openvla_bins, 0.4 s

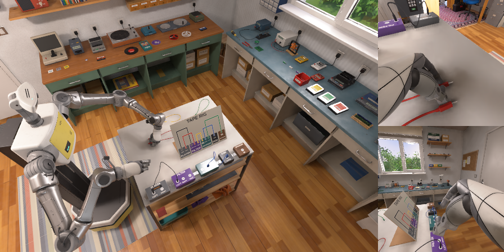R -239 192 1122, 34 -7 94, 92 -18 -35, 15, tips 16 29 123, 18 72 123, 7 47 80, -11 44 71. L -310 139 1668, -50 52 69, -28 -85 44, 0, tips 18 -41 122, 19 -61 123, 7 -47 75, -11 -44 67. Base. Camera 1408, -2 -61 -79

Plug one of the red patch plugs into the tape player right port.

128 128 128 128 128 128 36 128 128 128 128 128 128 128 128 128 128 128 128 128 118 115 128 128 128 0 127 135 131 127 123 131 128 128 124 128 128 126 128 128 128
